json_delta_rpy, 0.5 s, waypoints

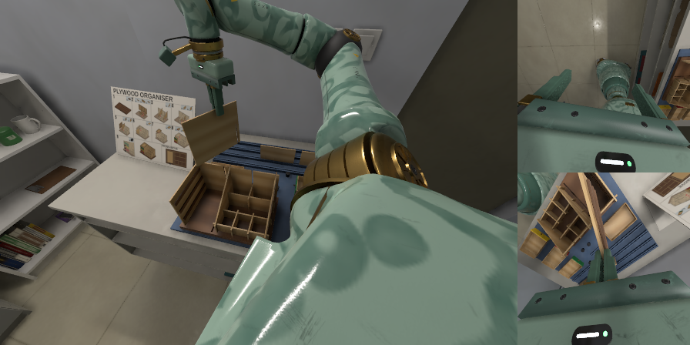R 415 -409 328, 1 -1 -100, 96 -27 1, 3. L 402 219 361, 0 0 -100, 0 -100 0, 110. Base. Head -62 46. Camera 109 -71 543, 33 -61 -72, -88 -48 0

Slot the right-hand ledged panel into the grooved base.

{"right": {"position": {"x": -32.0, "y": 80.3, "z": -5.1}, "rotation": {"roll": 0.3, "pitch": -0.2, "yaw": 25.7}, "grip": 0.00}, "left": {"position": {"x": 0.2, "y": 0.1, "z": -0.1}}, "base": {"forward": 0.0, "left": 0.1, "turn_left": 0.0}}
